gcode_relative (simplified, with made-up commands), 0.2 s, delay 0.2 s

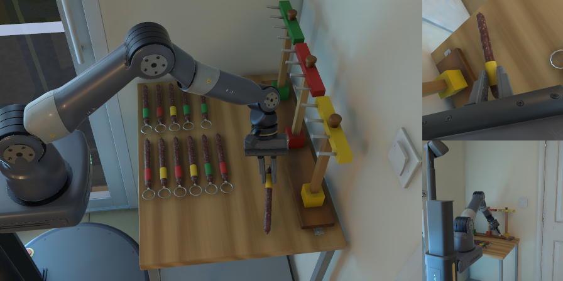R 658 -29 79, 6 -51 -86, -94 26 -22, 17. Base. Camera 412 -746 1078, 8 65 -75, 99 -11 1

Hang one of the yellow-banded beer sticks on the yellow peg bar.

G91 G1 X-9.0 Y-4.3 Z14.8 A4.9 B-4.4 C-5.1 S15.1
